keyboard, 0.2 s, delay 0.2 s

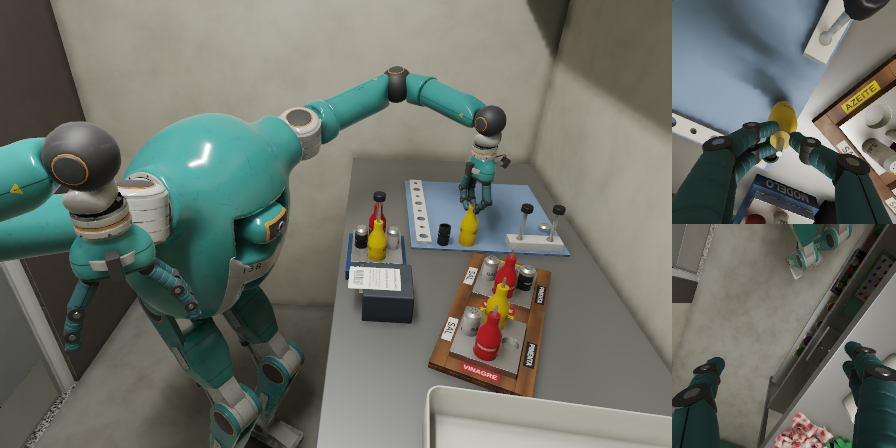R -263 422 437, 0 100 0, 89 0 46, 126, tips 0 -75 146, 12 74 147, -12 74 147. L 362 584 1031, 1 100 2, 32 2 -95, 9, tips 0 12 143, 12 -13 145, -12 -14 145. Base. Camera 707, 0 53 85, 100 0 0

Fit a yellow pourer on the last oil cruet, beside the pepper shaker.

L> d2 r18 s4 x9
